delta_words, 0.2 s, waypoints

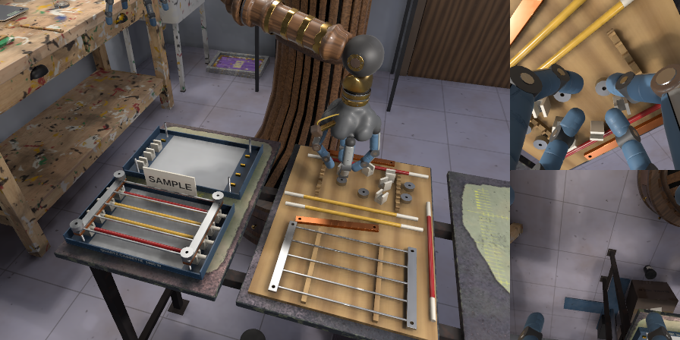R -420 493 1440, 0 100 0, 63 0 -77, 195, tips 0 -110 179, 109 0 179, 0 109 179, -109 0 179. L 215 628 754, 0 100 0, -99 0 16, 40, tips 0 30 178, 30 0 179, 0 -30 179, -30 0 179. Camera 730, 0 65 76, 100 1 0

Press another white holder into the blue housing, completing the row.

R right 0 tipaway 0 L right 51 down 6 near 19 ccw 3t500500500i500500499m500500500r500500500
